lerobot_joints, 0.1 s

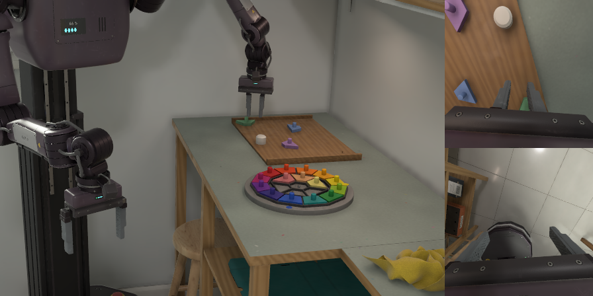R joints 7 -4 -1 92 -24 -100 25, 480 -168 811, 0 0 -100, 0 -100 0, 110. L joints 44 121 -112 93 -26 19 -159, 39 654 854, 0 0 -100, -74 -67 0, 29. Torso joints 777. Base. Camera 1632 -748 1465, -74 59 -33, 62 79 3
{"right_j1.pos": 7.1, "right_j2.pos": -4.0, "right_j3.pos": -0.6, "right_j4.pos": 91.7, "right_j5.pos": -23.7, "right_j6.pos": -99.7, "right_j7.pos": 24.5, "right_grip.pos": 100, "left_j1.pos": 43.8, "left_j2.pos": 121.1, "left_j3.pos": -112.3, "left_j4.pos": 93.5, "left_j5.pos": -25.5, "left_j6.pos": 18.7, "left_j7.pos": -159.2, "left_grip.pos": 26, "t1.pos": 776.8, "forward.pos": 0.0, "left.pos": 0.0, "turn_left.pos": 0.0}

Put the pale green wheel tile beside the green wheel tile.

{"right_j1.pos": 7.2, "right_j2.pos": -3.9, "right_j3.pos": -0.7, "right_j4.pos": 91.5, "right_j5.pos": -23.6, "right_j6.pos": -99.6, "right_j7.pos": 24.6, "right_grip.pos": 100, "left_j1.pos": 36.7, "left_j2.pos": 119.1, "left_j3.pos": -117.2, "left_j4.pos": 89.0, "left_j5.pos": -13.6, "left_j6.pos": 24.0, "left_j7.pos": -158.6, "left_grip.pos": 26, "t1.pos": 777.4, "forward.pos": 0.0, "left.pos": 0.0, "turn_left.pos": 0.0}
